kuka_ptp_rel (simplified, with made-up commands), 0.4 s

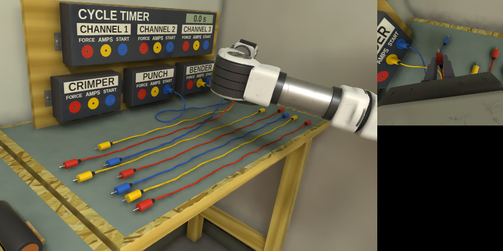R joints -10 97 89 99 94 42 -14, 673 -497 98, 14 -75 -65, -98 -18 0, 15. Torso joints 627. Base. Camera 474 673 378, 29 -88 -38, -93 -35 9

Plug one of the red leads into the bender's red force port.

PTP_REL {A1 -0.99, A2 3.74, A3 2.40, A4 2.66, A5 16.00, A6 3.39, A7 -26.28}
GRIP(0.2)
